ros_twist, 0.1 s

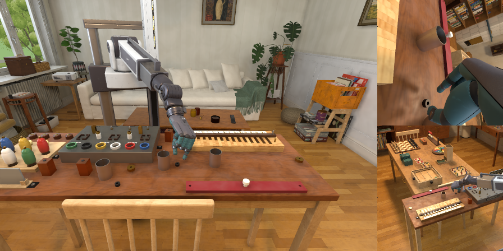R 758 119 44, 20 -36 -91, 87 49 0, 13, tips 15 26 122, 15 70 123, 6 37 86, -9 31 78, -19 32 70. Base. Camera 1284 -45 426, -84 31 -44, 34 94 2

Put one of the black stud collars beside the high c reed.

twist: {linear: {x: 0.019, y: -0.027, z: -0.080}, angular: {x: 0.00, y: 0.00, z: 0.00}}
gripper: {position: 0.013}
thumb: {thumb_x: 0.000, thumb_y: 0.000, thumb_z: 0.000}
index: {index_x: 0.000, index_y: 0.000, index_z: 0.000}
middle: {middle_x: 0.000, middle_y: 0.000, middle_z: 0.000}
ring: {ring_x: 0.000, ring_y: 0.000, ring_z: 0.000}
little: {little_x: 0.000, little_y: 0.000, little_z: 0.000}
cmd_vel: {linear: {x: 0.000, y: 0.000}, angular: {z: 0.00}}
